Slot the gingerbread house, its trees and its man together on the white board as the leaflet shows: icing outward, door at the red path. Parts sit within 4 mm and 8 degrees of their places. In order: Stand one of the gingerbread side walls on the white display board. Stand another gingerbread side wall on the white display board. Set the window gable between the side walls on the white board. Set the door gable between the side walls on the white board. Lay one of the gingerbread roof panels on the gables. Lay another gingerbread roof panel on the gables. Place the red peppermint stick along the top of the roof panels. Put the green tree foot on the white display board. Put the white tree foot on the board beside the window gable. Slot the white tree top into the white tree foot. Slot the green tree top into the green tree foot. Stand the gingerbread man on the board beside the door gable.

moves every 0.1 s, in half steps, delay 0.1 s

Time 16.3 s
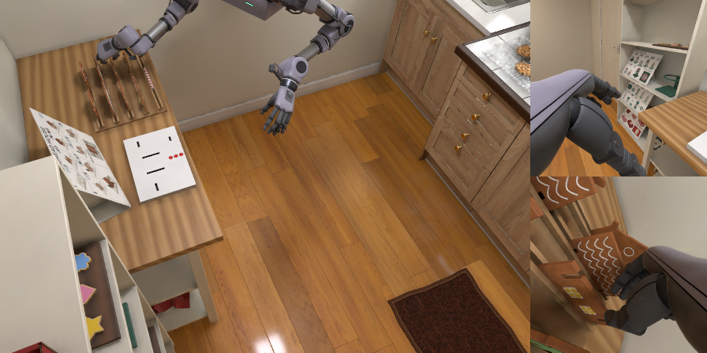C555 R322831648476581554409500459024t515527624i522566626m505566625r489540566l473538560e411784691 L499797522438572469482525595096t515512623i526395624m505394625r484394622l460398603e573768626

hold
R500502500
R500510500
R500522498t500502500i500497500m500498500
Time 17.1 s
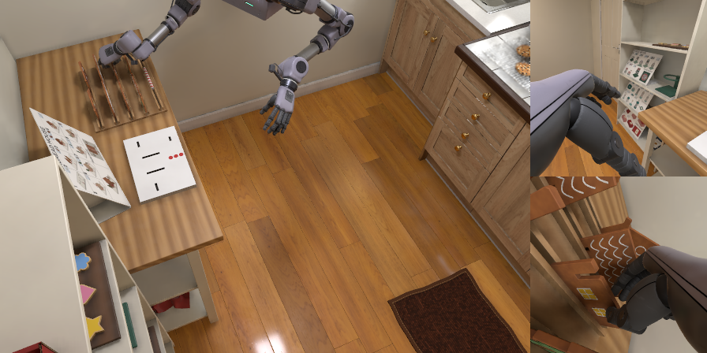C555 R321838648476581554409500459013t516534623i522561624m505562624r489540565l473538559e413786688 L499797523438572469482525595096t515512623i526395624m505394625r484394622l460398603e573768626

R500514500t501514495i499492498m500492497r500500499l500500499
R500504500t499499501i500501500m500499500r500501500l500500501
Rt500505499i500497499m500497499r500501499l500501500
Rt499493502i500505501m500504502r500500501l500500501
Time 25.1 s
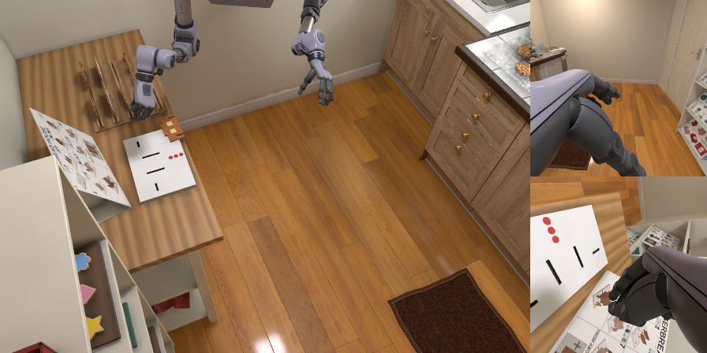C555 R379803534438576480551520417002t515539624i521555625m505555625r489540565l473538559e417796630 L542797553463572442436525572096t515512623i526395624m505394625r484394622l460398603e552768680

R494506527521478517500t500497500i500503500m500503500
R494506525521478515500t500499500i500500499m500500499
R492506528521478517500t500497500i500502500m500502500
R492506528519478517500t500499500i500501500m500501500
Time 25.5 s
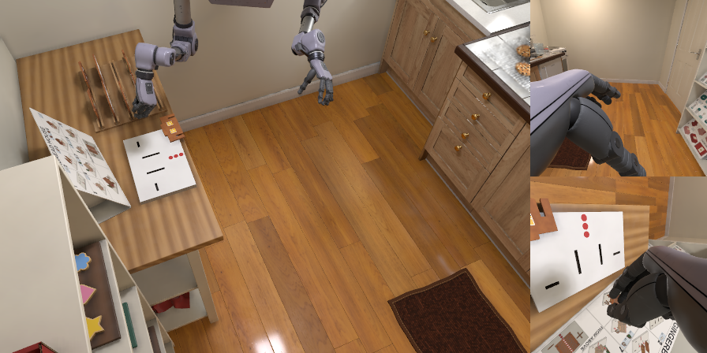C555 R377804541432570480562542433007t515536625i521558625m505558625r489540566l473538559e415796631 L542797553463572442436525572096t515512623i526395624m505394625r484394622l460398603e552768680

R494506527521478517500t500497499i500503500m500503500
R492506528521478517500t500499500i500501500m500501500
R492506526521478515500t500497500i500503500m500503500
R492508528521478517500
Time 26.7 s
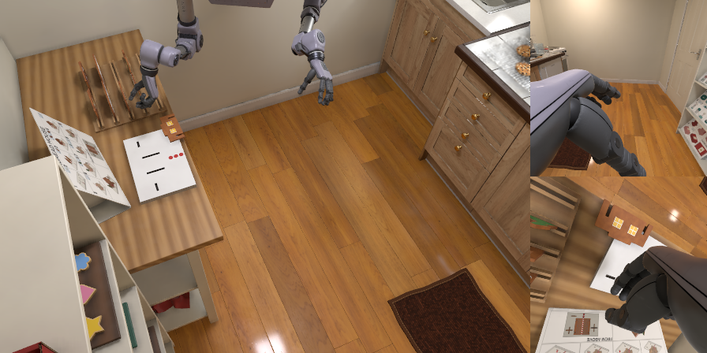C555 R372807559421552469556583497021t515529624i522565625m505565625r489540566l473538559e421796638 L542797553463572442436525572096t515512623i526395624m505394625r484394622l460398603e552768680

R492506526519480515500t500498500i500502500m500502500
R494506523516482514500
R495504517512486512500i500501500
R498502511507492507500t500499500
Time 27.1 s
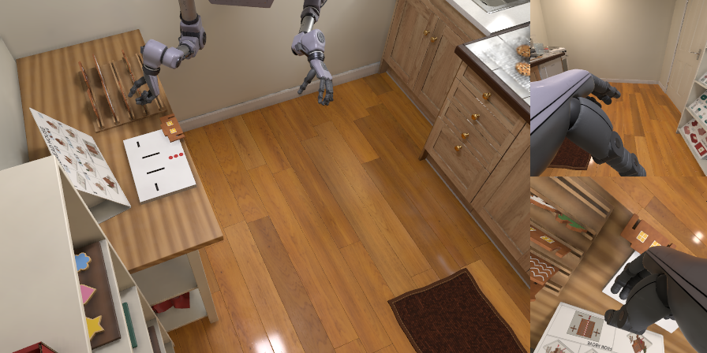C555 R371808564420548464546587515025t515527624i522567625m505567625r489540566l473538559e423796641 L542797553463572442436525572096t515512623i526395624m505394625r484394622l460398603e552768680

R499500506505496503500
hold
hold
hold
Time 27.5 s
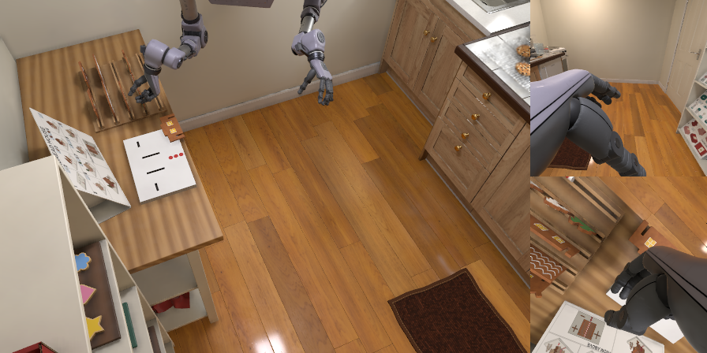C555 R371808566420547462543588520026t515527624i522567625m505567625r489540566l473538559e425796642 L542797553463572442436525572096t515512623i526395624m505394625r484394622l460398603e552768680

B499504500
B496514501
B491528501
B487541501
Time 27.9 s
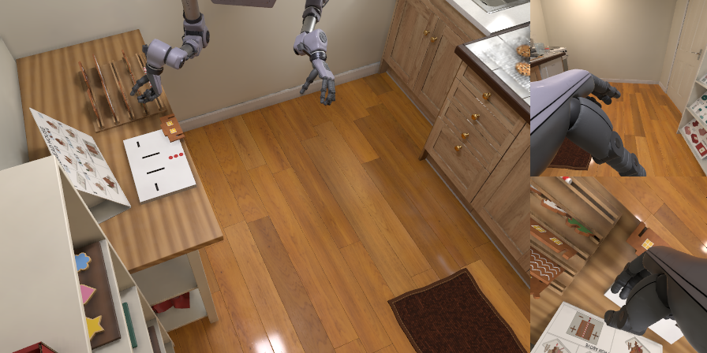C555 R374808566420547462543588520026t515527624i522567625m505567625r489540566l473538559e427796642 L546798554463572441435525572096t515512623i526395624m505394625r484394622l460398603e554768680

B485550502
B484554502
B484552502
B486545502
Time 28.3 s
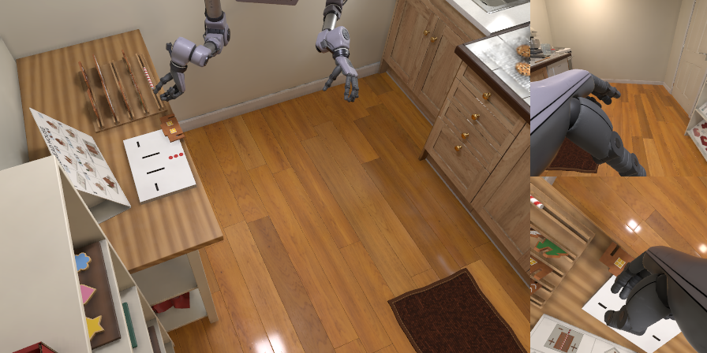C555 R401809570420547462543588520026t515527624i522567625m505567625r489540566l473538559e454796647 L573797558464572441435526572096t515512623i526395624m505394625r484394622l460398603e581768685

B489535502
R498500498 B493521501
hold
hold
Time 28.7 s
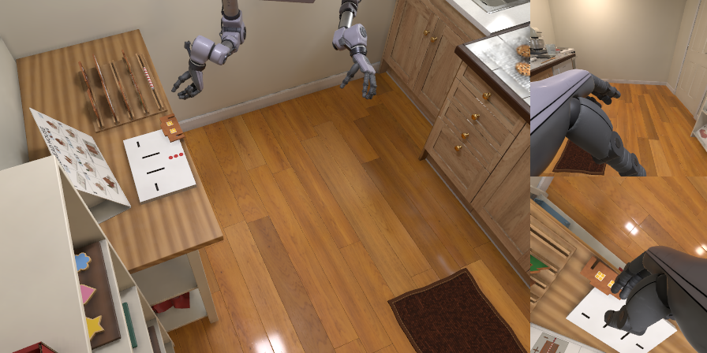C555 R413809571421547462543588521026t515527624i522567625m505567625r489540566l473538559e465796648 L585797561464572441435525571096t515512623i526395624m505394625r484394622l460398603e592768687

hold
hold
hold
hold
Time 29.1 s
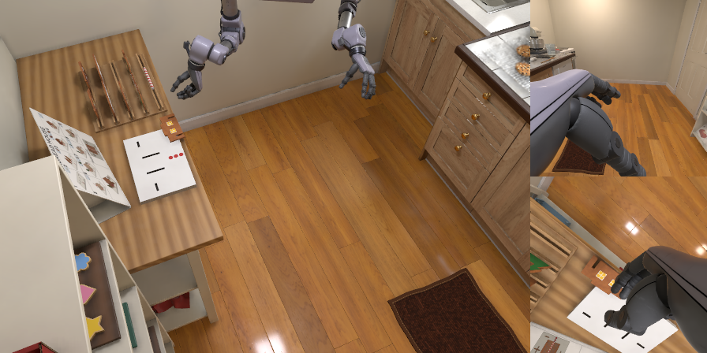C555 R411809571421547462542588520026t515527624i522567625m505567625r489540566l473538559e465796648 L583797561464572441435525571096t515512623i526395624m505394625r484394622l460398603e592768687

R500514500
R500532500
R500546500500500502500
R500558498
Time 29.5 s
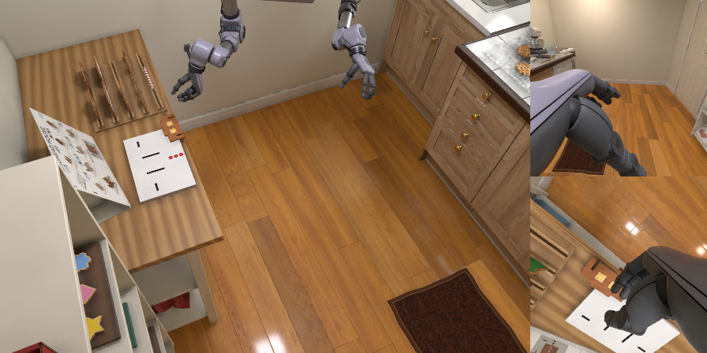C555 R411813571420547462542588520026t515527624i522567625m505567625r489540566l473538559e465795650 L583797561464572441435525571096t515512623i526395624m505394625r484394622l460398603e592768687

R502564498
R500568500498500502500
R500568500
R502570500500500502500
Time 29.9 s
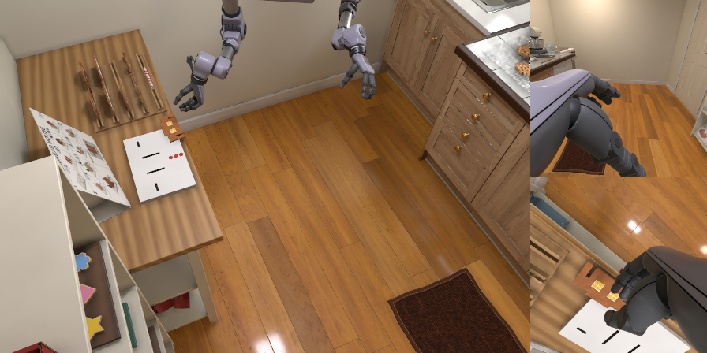C555 R411828571419545462541589520026t515527624i522567625m505567625r489540566l473538559e466795654 L583797561464572441435525571096t515512623i526395624m505394625r484394622l460398603e592768687

R502570500
R502568500
R500560500500500500500
R500554498
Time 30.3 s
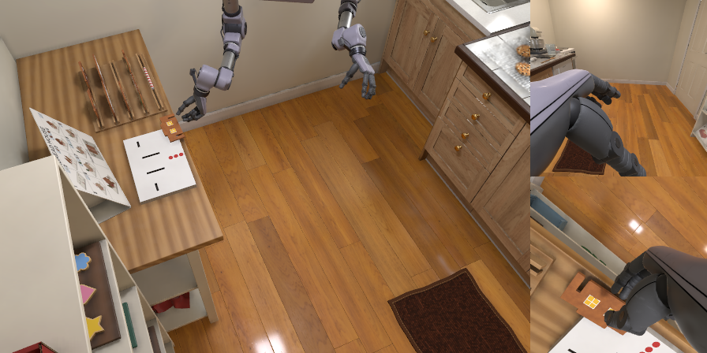C555 R411843571419545463540589520026t515527624i522567625m505567625r489540566l473538559e466795655 L584797561464572441435525571096t515512623i526395624m505394625r484394622l460398603e592768687

R500544498498500502500
R500532500
R502516502500500500500
hold
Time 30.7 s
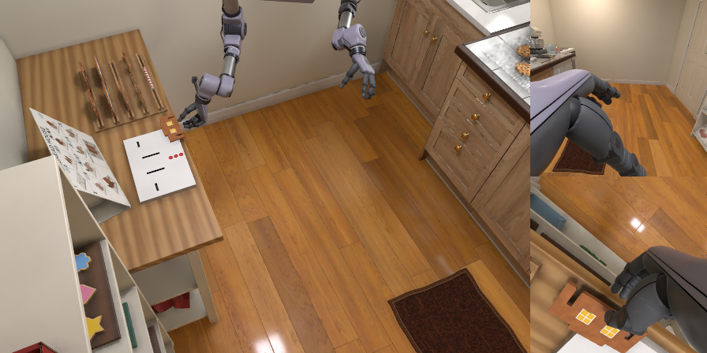C555 R411851570418543463539590520026t515527624i522567625m505567625r489540566l473538559e466795654 L584797561464572441435525571096t515512623i526395624m505394625r484394622l460398603e592768687

hold
R489498496501500496500
R478496491501500494500
R474494488501498494500
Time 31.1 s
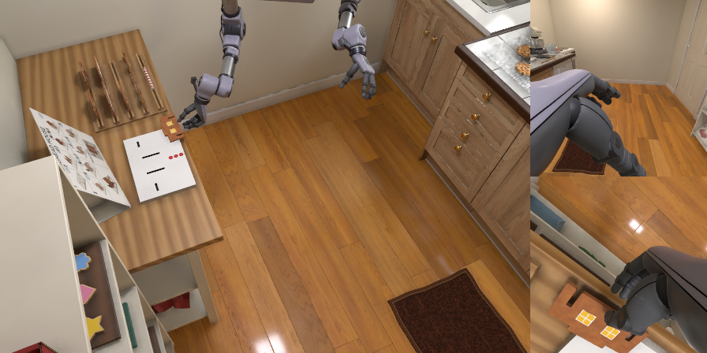C555 R410851570419545463541589520026t515527624i522567625m505567625r489540566l473538559e465795654 L584797561464572441435525571096t515512623i526395624m505394625r484394622l460398603e592768687

R478496489501498494500
R482498491
R485500492
R485500492
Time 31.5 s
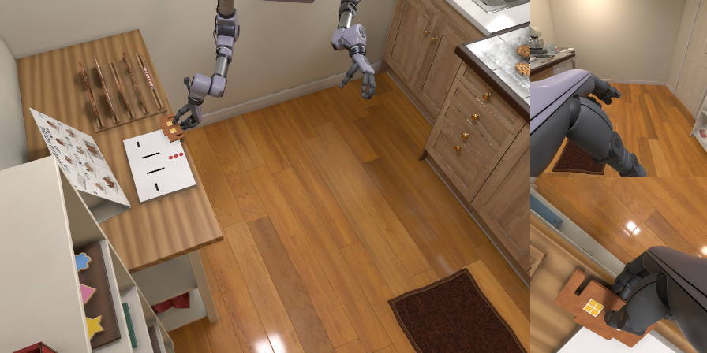C555 R405851568421548462543588521026t515527624i522567625m505567625r489540566l473538559e459795652 L583797561464572441435525571096t515512623i526395624m505394625r484394622l460398603e592768687

R487500492
R491500495
hold
hold
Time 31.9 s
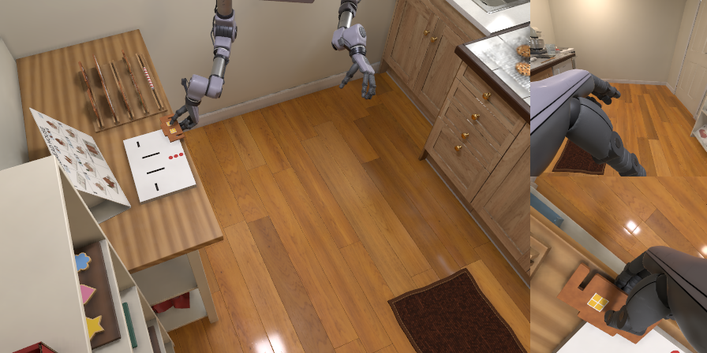C555 R403851567421548462543588521025t515527624i522567625m505566625r489540566l473538559e456795650 L584797561464572441435525571096t515512623i526395624m505394625r484394622l460398603e592768687

R498498500498500502500t500501500
R498496500497500505500t501506499i500498500m500498500r500500499l500500499
R500494500497500509500t501513497i500495499m500495499r500500497l500500498
R500494500496500511500t501514497i500494499m500493498l500500497
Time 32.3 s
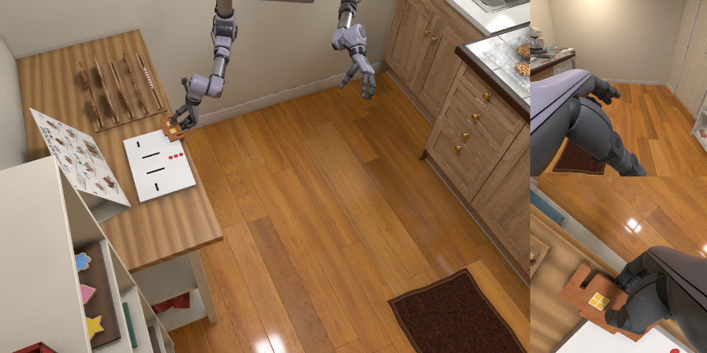C555 R403850567420546462541589519022t515530624i522566625m505566625r489540565l473538559e456795651 L583797561464572441435525571096t515512623i526395624m505394625r484394622l460398603e592768687

R502492500496500511500t501517495i499491498m500491497r500500497
R500490500496500511500t501510496r500500497l500500498
R500492500495500509500t501510496i499493498m500493498l500500498
R500496500495500507500t501510496m500494498r500500497l500500498
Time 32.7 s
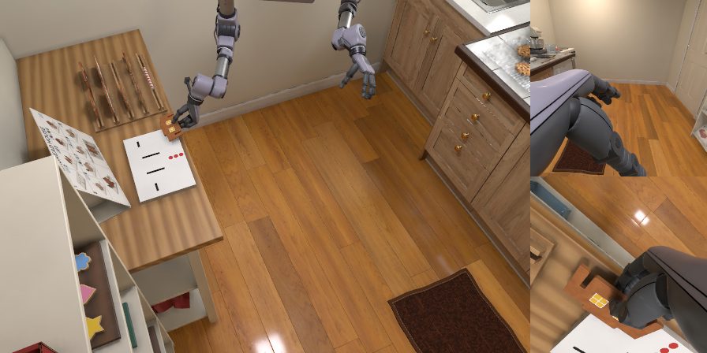C555 R403848566416537460534593516003t516542621i522560624m505559623r489540561l473538556e460795653 L583797561464572441435525571096t515512623i526395624m505394625r484394622l460398603e592768687

R500498500t501512496i499493498m500494498r500501497l500500498
R500498500t501513495i499492498m500494498l500501498
R500498500500500502500m500493498r500501498l500501498
Rt501513495i499491497m500492497r500501498l500501498
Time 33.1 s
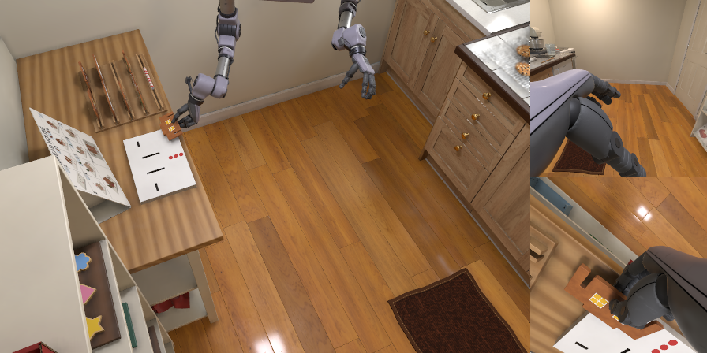C555 R403847567415535460532594515002t516542621i522559624m505559624r488541558l473538553e460795653 L583797561464572441435525571096t515512623i526395624m505394625r484394622l460398603e592768687

Rt502514495l500501498
Rt502515494i499491497m500492497r500501499
hold
hold
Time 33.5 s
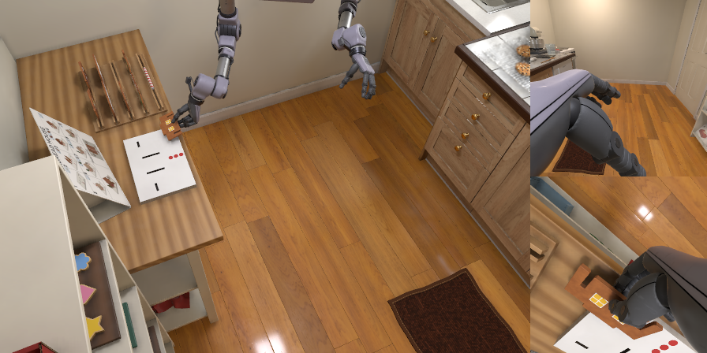C555 R403847567415535460531594515002t516542622i522559624m505558624r488542556l472539551e460795653 L583797561464572441435525571096t515512623i526395624m505394625r484394622l460398603e592768687

hold
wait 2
R500504500503500493500
R500508500507500483500
R498502498508500485500
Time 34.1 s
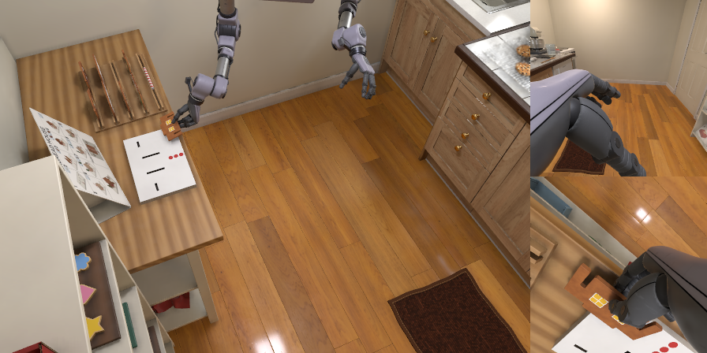C555 R403848567417539461535592517002t516542622i522559625m505558624r488542556l472539551e460795653 L584797561464572441435525571096t515512623i526395624m505394625r484394622l460398603e592768687

R498492500501500496500
R502486502499500504500
R502484502497500507500i499490497m500491496r500501499l500501500
R500482500495500507500
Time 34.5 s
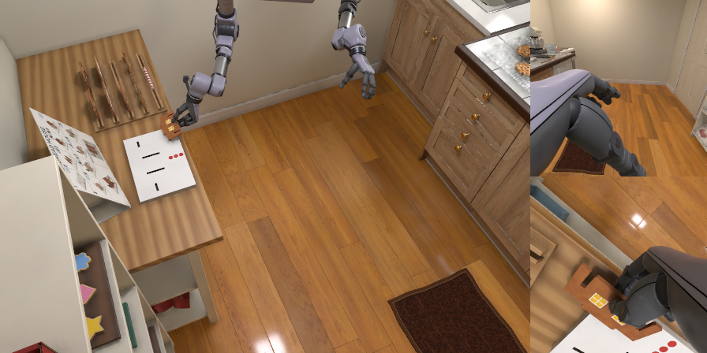C555 R403846567417541461537591518002t516542622i522559625m505558624r488543556l472540551e459795652 L584797561464572441435525571096t515512623i526395624m505394625r484394622l460398603e592768687

R498480500495500509500
R502470500497500509500
R504454501
R507442503
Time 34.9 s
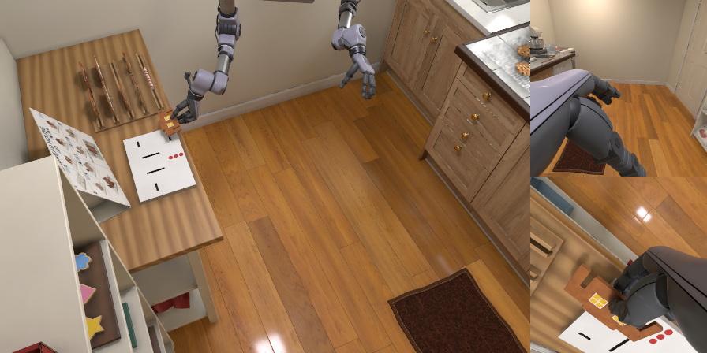C555 R403840567416536460532593516002t516542622i522559625m505558624r488543555l472540551e460795654 L584797561464572441435525571096t515512623i526395624m505394625r484394622l460398603e592768687

R509436503
R509442503
R505456503
R502472502
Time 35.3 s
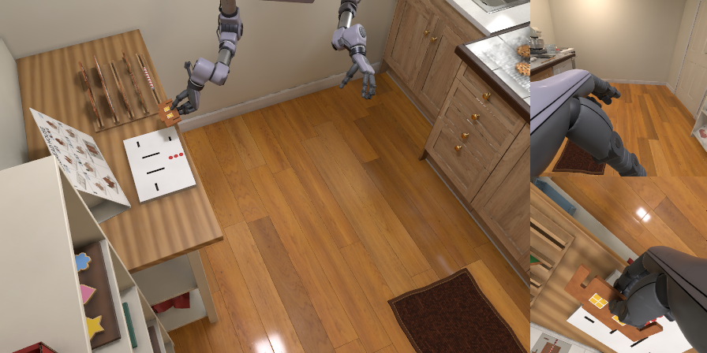C555 R405827568416536460532593516002t516542622i522559625m505558624r488543555l472540551e462795654 L584797561464572441435525571096t515512623i526395624m505394625r484394622l460398603e592768687

R500490500
hold
R500500500
hold
R500490500
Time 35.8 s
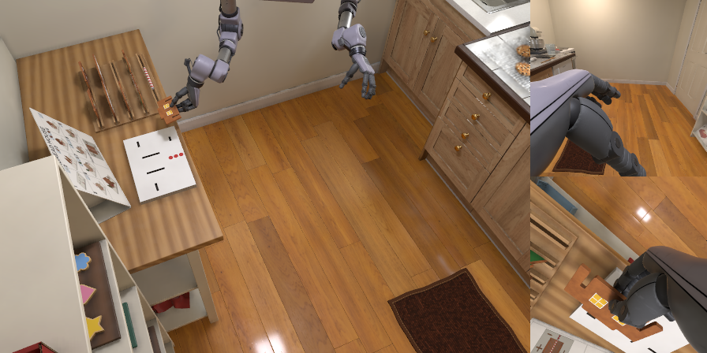C555 R405825568415536460532593516002t516542622i522559625m505558624r488543555l472540551e463795654 L583797561464572441435525571096t515512623i526395624m505394625r484394622l460398603e592768687

R500476500
R499464496498504498500
R496462488497508492500
R491468481493514485500
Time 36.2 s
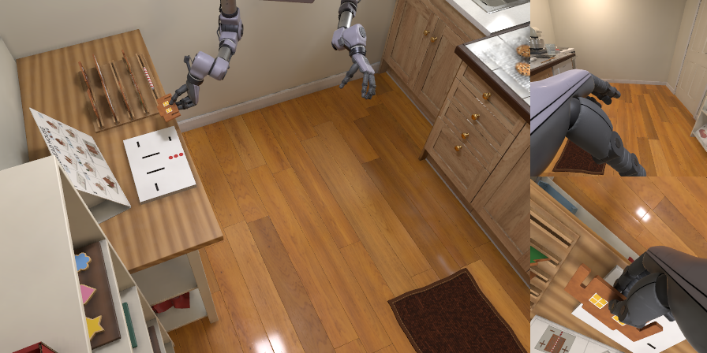C555 R405820568415536461533593515002t516542622i522559625m505558624r488543555l472540551e462795652 L584797561464572441435525571096t515512623i526395624m505394625r484394622l460398603e592768687

R486478476492520479500
R486484474492522475500
R485486472492522475500
R486486474492522475500
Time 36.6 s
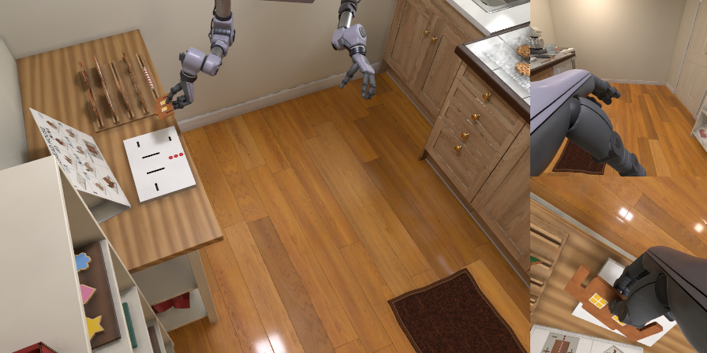C555 R402815562417548471549587502002t516542622i522559625m505558624r488543555l472540551e449795643 L583797561464572441435525571096t515512623i526395624m505394625r484394622l460398603e592768687

R486486474492522475500
R484486474492520475500
R483486472492522473500
R484486474492522473500
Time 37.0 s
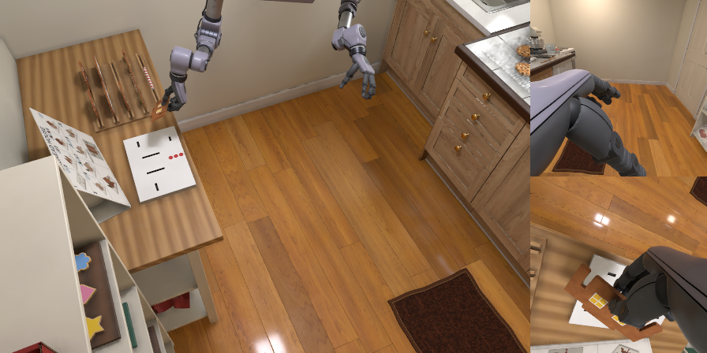C555 R400813558423560480563577490002t516542622i522559625m505557624r488543555l472540551e438793638 L584797561464572441435525571096t515512623i526395624m505394625r484394622l460398603e592768687

R486486474490522475500
R484486474490522475500
R484486474492520473500
R484486474492520475500
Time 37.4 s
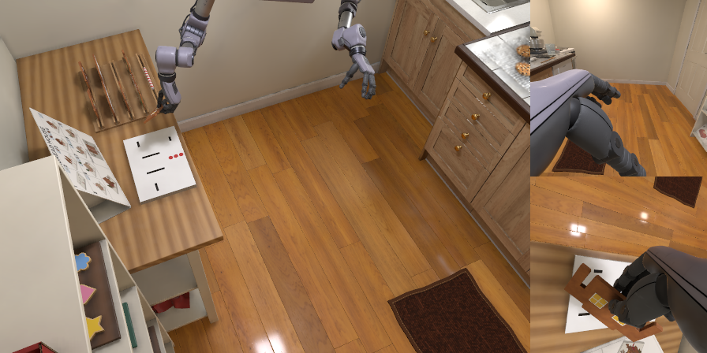C555 R397810552433573488573563473002t516542622i522559625m505557624r488543555l472540551e422786635 L584797561464572441435525572096t515512623i526395624m505394625r484394622l460398603e592768687

R484486474490522475500
R484488474490522473500
R484486474490520473500
R484486474490520475500t500515494i499490496
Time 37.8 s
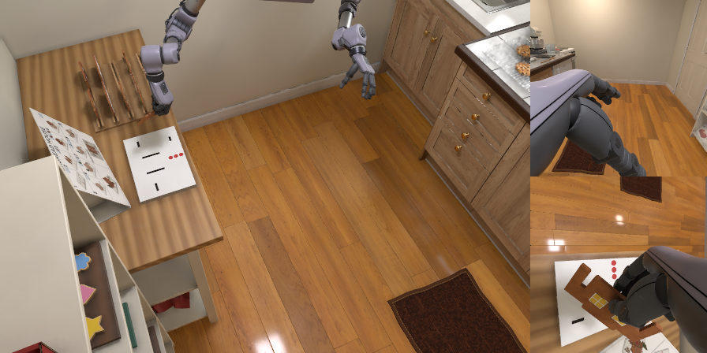C555 R393807546449585494578543455002t516542622i522559625m505557624r488543555l472540551e407776633 L583797561464572441435525572096t515512623i526395624m505394625r484394622l460398603e592768687

R484488474490522475500
R482488477492524473500
R482486477492522473500
R484486474490520475500
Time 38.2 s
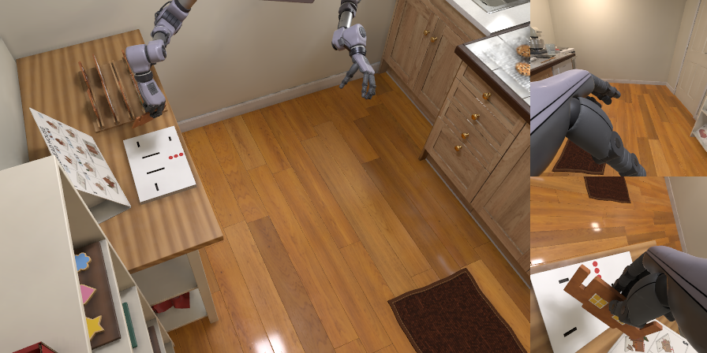C555 R391805541463593495576527441002t515541622i521558625m505557624r488543555l472540551e401770633 L584797561464572441435525571096t515512623i526395624m505394625r484394622l460398603e592768687

R484488474490522475500t502516493
R482490477490522475500
R482488477490522475500
R484488476490522475500
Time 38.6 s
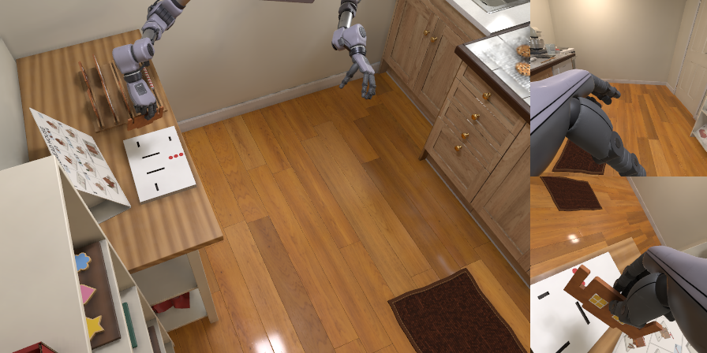C555 R387803536480598493568509427002t515541622i521558625m505557624r488543555l472540551e395765633 L583797561464572441435525571096t515512623i526395624m505394625r484394622l460398603e592768687

R482488477492522475500
R482490479492522477500
R487492480492520479500
R489492484493516481500
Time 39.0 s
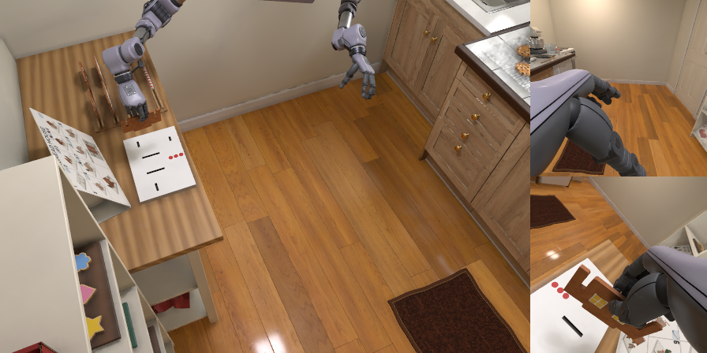C555 R384800531497599489555492417002t515541622i521558625m505557624r488543555l472540551e393761632 L583797561464572441435525571096t515512623i526395624m505394625r484394622l460398603e592768687

R492494487494510487500
R495498493497506492500
hold
R500500500
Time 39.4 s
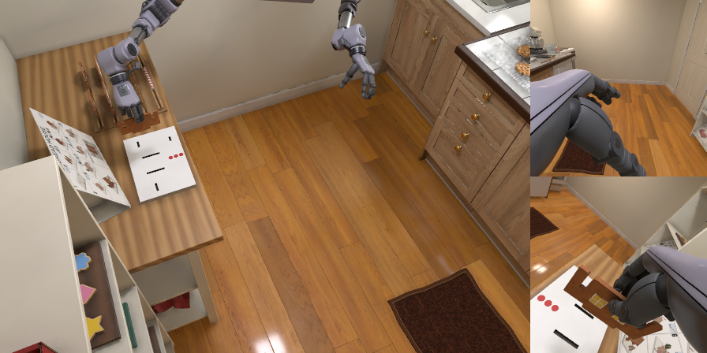C555 R383799528507599484546483413002t515541622i521558625m505557624r488543555l472540551e392760632 L583797561464572441435525571096t515512623i526395624m505394625r484394622l460398603e592768687

hold
hold
R500514500500502502500
R500530502
R502548502502502502500
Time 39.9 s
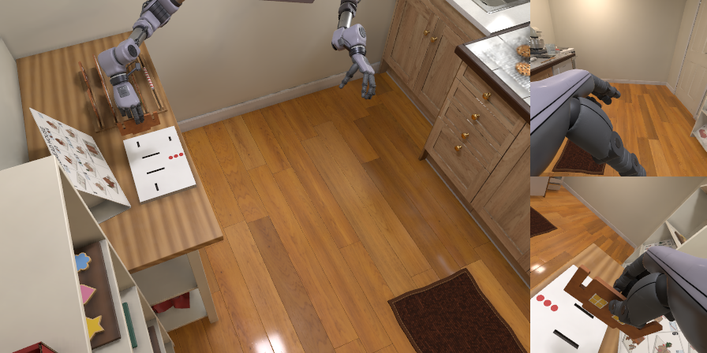C555 R383801528506599484545483412002t515541622i521558625m505557624r488543555l472540551e392761632 L583797561464572441435525571096t515512623i526395624m505394625r484394622l460398603e592768687

R502560500503504504500
R502568500503504504500
R500572502502504502500
R500570500502502502500
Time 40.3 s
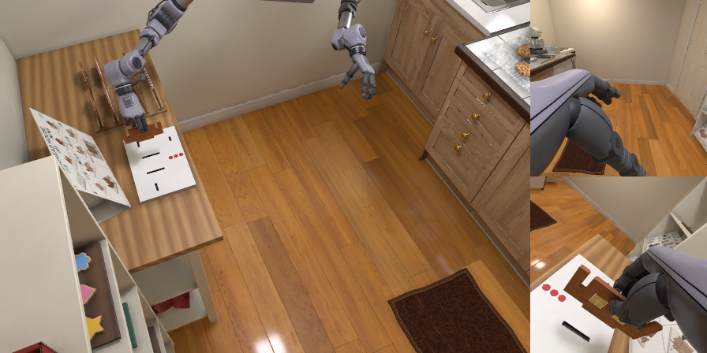C555 R383815528505599486543486411002t515541622i521558625m505557624r488543555l472540551e398767630 L584797561464572441435525571096t515512623i526395624m505394625r484394622l460398603e592768687

R502566500
R500566500
R500558500
R500546500
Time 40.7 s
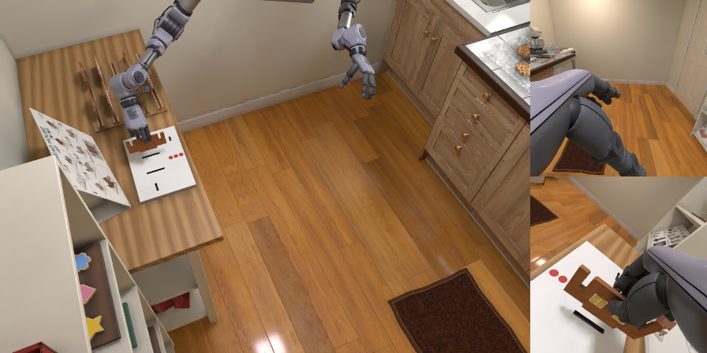C555 R383830528504599487543487411002t515541622i521558625m505557624r488543555l472540551e404773626 L584797561464572441435525571096t515512623i526395624m505394625r484394622l460398603e592768687

R500532500
R500518500
hold
hold
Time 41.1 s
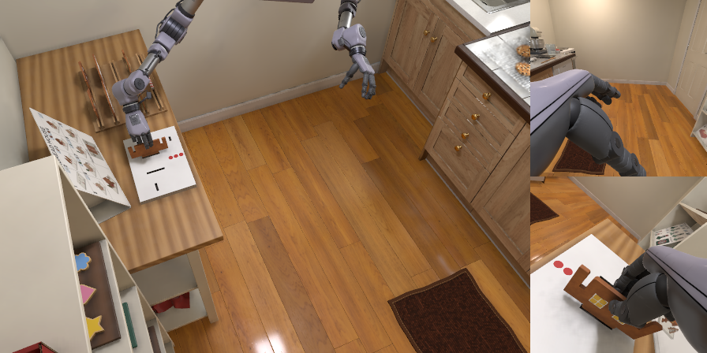C555 R383836528504599487543487411002t515541622i521558625m505557624r488543555l472540551e407774624 L584797561464572441435525571096t515512623i526395624m505394625r484394622l460398603e592768687

R498498500
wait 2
Rt503517493i499491497
R498498500
hold
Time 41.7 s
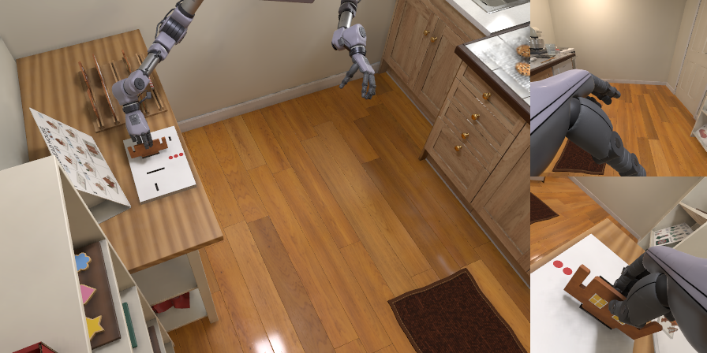C555 R383836528504599487543487411002t516541622i521559625m505557624r488543555l472540551e407774624 L584797561464572441435525571096t515512623i526395624m505394625r484394622l460398603e592768687

hold
hold
R502504498500498500500
R502506498500494498500
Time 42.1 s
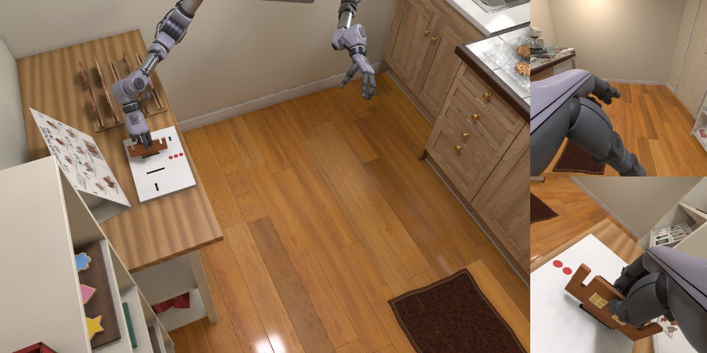C555 R383836528504599487543487411002t516542622i521559625m505557624r488543555l472540551e407774624 L583797561464572441435525571096t515512623i526395624m505394625r484394622l460398603e592768687

R502510498
R500514500
R500516500500498500500
R500514500
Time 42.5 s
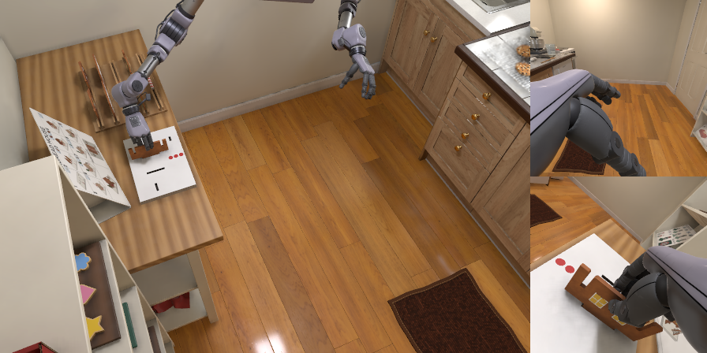C555 R383838528505599487545486412002t516542622i521559625m505557624r488543555l472540551e408774621 L584797561464572441435525571096t515512623i526395624m505394625r484394622l460398603e592768687

R500508500
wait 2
R500502500t501508497i500495498m500496498
Rt500501500i500499500m500499500
Rt500499500i500501500m500501500
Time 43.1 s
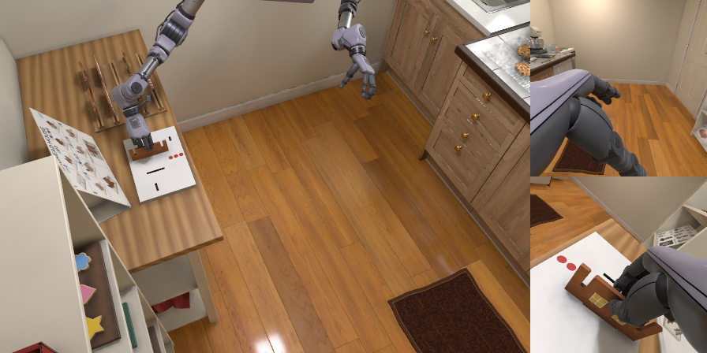C555 R383840528505599487546486412002t516541623i522559625m505558624r488543555l472540551e408774620 L583797561464572441435525571096t515512623i526395624m505394625r484394622l460398603e592768687

hold
Rt500499500i500501500m500501500
Ri500501500m500501500
Rt500496500i500504500m500504500
hold
Rt500496500i500502500m500502500r500499502l500499501
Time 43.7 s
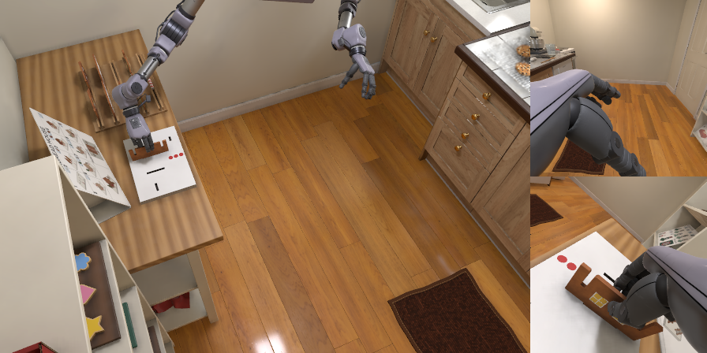C555 R383840528505599487546486412009t516538623i522563625m505561625r488543555l472540551e408774620 L583797561464572441435525571096t515512623i526395624m505394625r484394622l460398603e592768687

Rt499495501m500501500r500498505l500499504
Rt499495501r500497506l501498506
Rt499496501r500498507l501498506
Rm500501501r500499505
